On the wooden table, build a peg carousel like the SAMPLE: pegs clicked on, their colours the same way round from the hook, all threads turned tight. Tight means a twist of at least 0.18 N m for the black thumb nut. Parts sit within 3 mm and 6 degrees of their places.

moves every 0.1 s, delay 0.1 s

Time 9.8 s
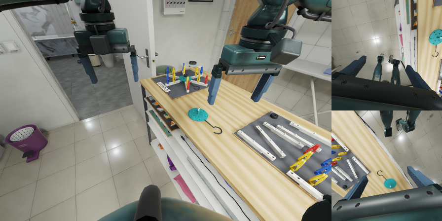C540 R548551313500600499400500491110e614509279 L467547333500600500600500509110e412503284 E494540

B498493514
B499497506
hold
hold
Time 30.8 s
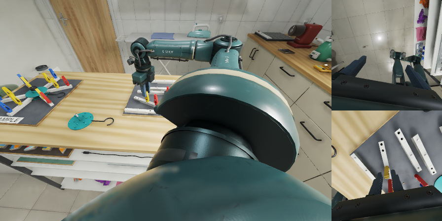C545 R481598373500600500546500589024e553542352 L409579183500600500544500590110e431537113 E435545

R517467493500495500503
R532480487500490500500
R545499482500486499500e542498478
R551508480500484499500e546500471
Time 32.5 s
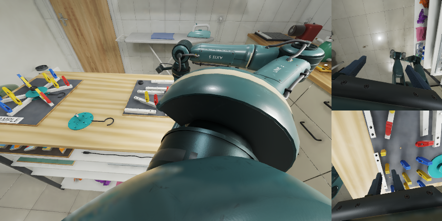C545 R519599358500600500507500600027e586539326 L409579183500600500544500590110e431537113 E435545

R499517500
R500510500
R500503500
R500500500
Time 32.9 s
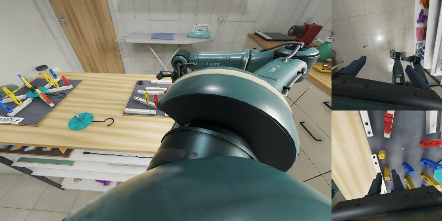C545 R519605358500600500508500600027e586539327 L409579183500600500544500590110e431537113 E435545

R500500500500500500473
hold
hold
hold
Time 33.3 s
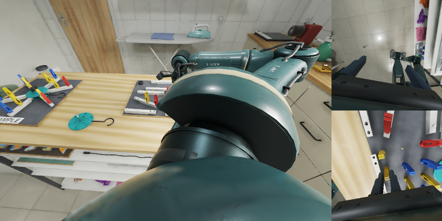C545 R519605358500600500508500600013e586539327 L409579183500600500544500590110e431537112 E435545

hold
hold
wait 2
R501488499
R503477498
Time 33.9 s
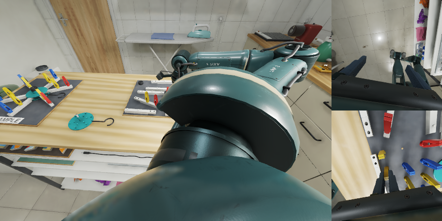C545 R519603358500600500508500600011e586539326 L409579183500600500544500590110e431537112 E435545

R513472489500501500500
R522475480e517500472
R520489481499501500500e516503474
R512502488499501500500
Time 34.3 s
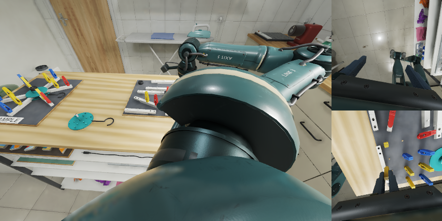C545 R525593353500600501509499600011e591538319 L409579183500600500544500590110e431537113 E435545

R506506495
R503504498
hold
hold
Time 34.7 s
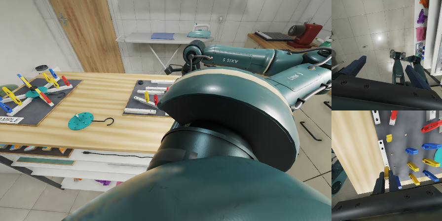C545 R528595350500600500509500600011e593539315 L409579183500600500544500590110e431537113 E435545

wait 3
R497504500
R495508500
R497509501
R499508501
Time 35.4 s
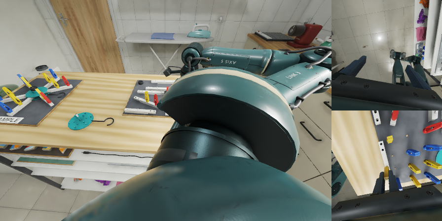C545 R526598351500600500509500600011e592539316 L409579183500600500544500590110e431537113 E435545

R500509500
R500510499
R500512500
R500515500
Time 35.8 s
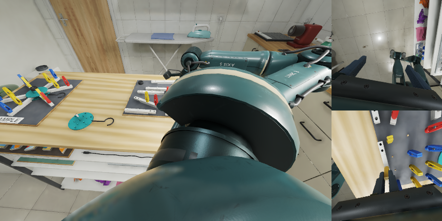C545 R526600351500600501509499600011e592539317 L409579183500600500544500590110e431537113 E435545

R500516500
R500516500
R500517500
R501515500
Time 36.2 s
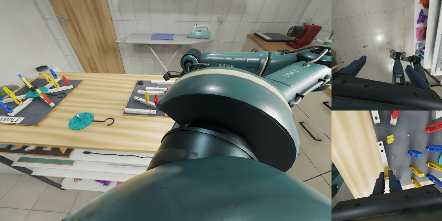C545 R526601352500600501509499600012e592538317 L409580184500600500544500590110e431537113 E435545

R501507500e500503500
R501501500e501504499
R501500500
hold
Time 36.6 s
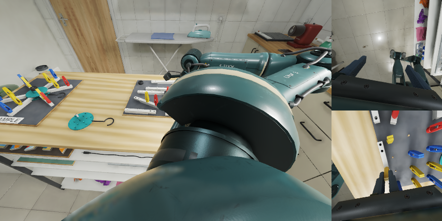C545 R526601351500600500509500600011e592539316 L409579183500600500544500590110e431537112 E435545

hold
hold
R500500500500500500513
hold
hold
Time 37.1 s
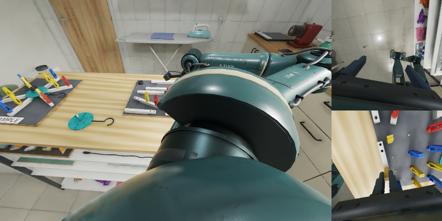C545 R526601351500600500509500600021e592539316 L409579183500600500544500590110e431537113 E435545

hold
R500498500
R500488500
R502477500
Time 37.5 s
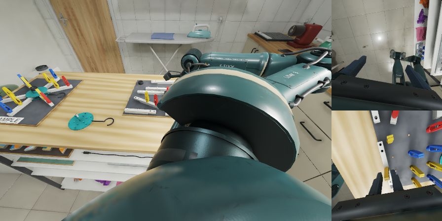C545 R526601351500600500509500600024e592539316 L409579183500600500544500590110e431537113 E435545

R512471503500500499503
R523473507e508502484
R537489511500499500500
R543509512
